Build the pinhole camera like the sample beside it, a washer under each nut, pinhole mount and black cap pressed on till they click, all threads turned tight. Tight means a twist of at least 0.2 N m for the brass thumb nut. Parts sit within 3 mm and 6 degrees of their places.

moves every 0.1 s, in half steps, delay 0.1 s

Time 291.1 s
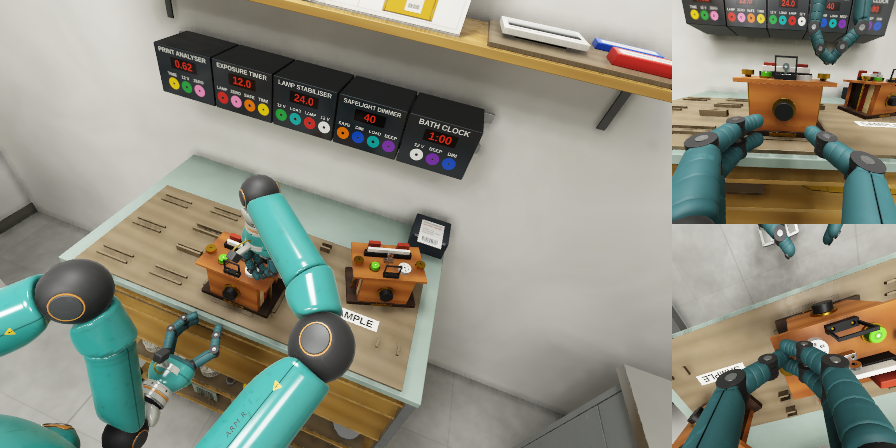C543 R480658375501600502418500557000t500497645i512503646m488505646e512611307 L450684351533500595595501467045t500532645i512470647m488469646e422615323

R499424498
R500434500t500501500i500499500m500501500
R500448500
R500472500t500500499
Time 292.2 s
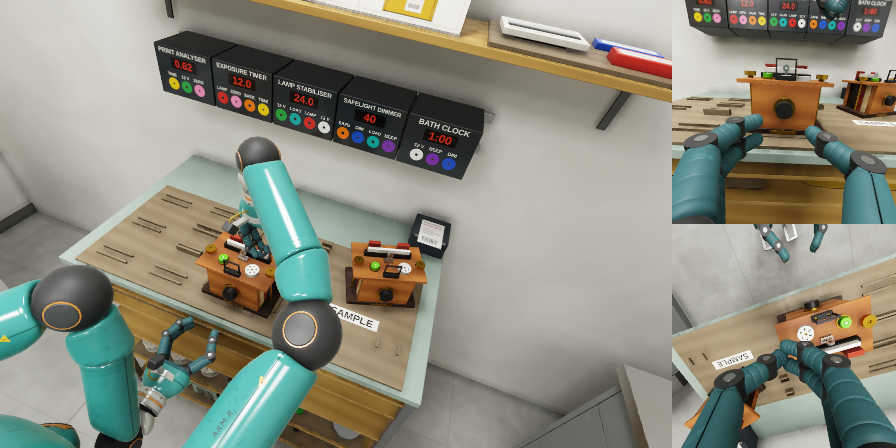C543 R479640375501600502418500557000t500496645i512504646m488506646e506604307 L450683349532500595595500468046t500532645i512469647m488469646e423614320

Rm500499500
R500502500
hold
hold
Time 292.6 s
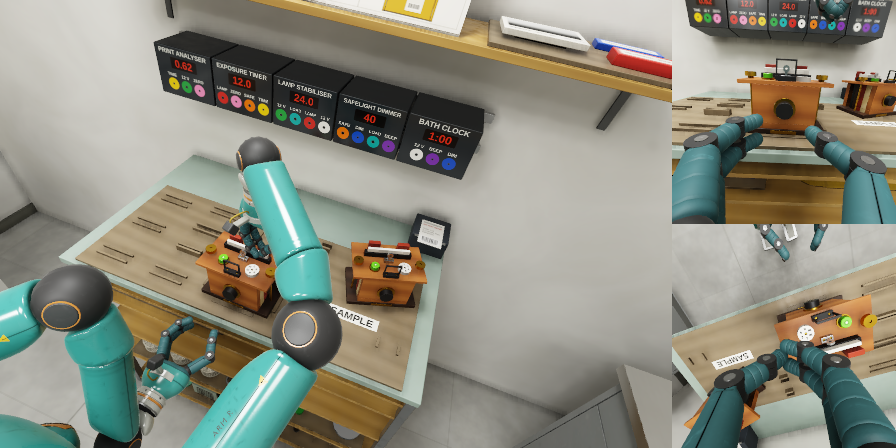C543 R480641375501600502418500557000t500496645i512504646m488506646e506604307 L449683349532500595595501468046t500532645i512469647m488469646e423614320

hold
hold
hold
hold
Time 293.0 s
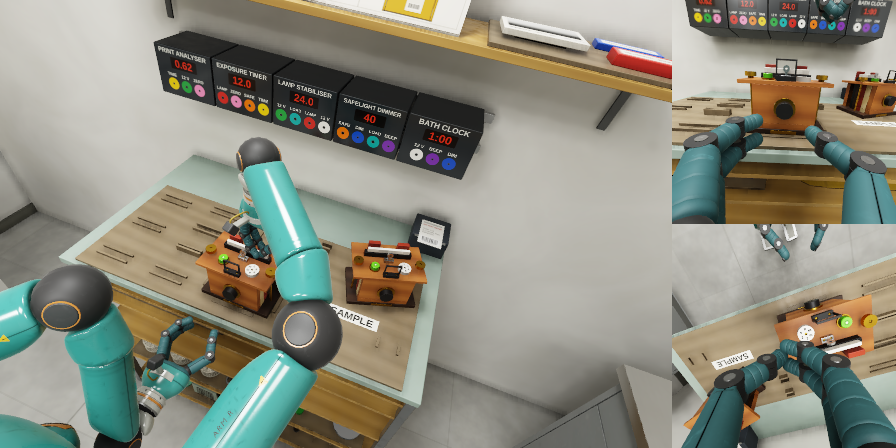C543 R480641375501600502418500557000t500496645i512504646m488505646e506604307 L449683349532500595595500468046t500532645i512469647m488469646e423614320

hold
hold
hold
hold
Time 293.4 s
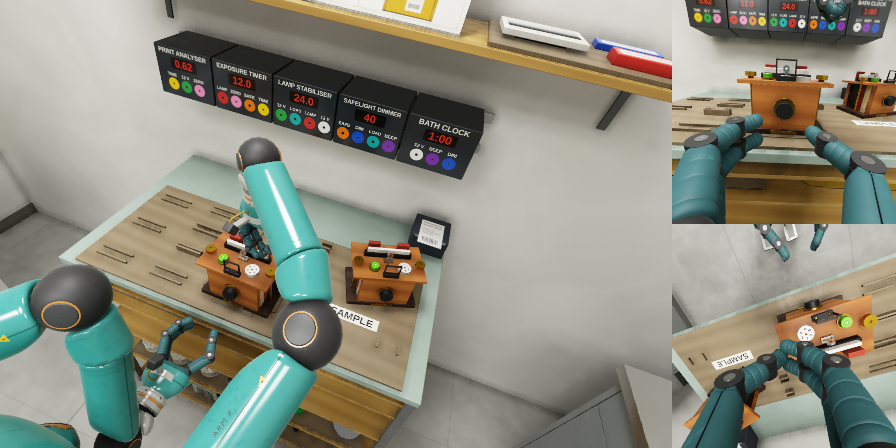C543 R480641375501600502418500557000t500496645i512504646m488505646e506604307 L449683349532500595595500468046t500532645i512469647m488469646e423614320

done
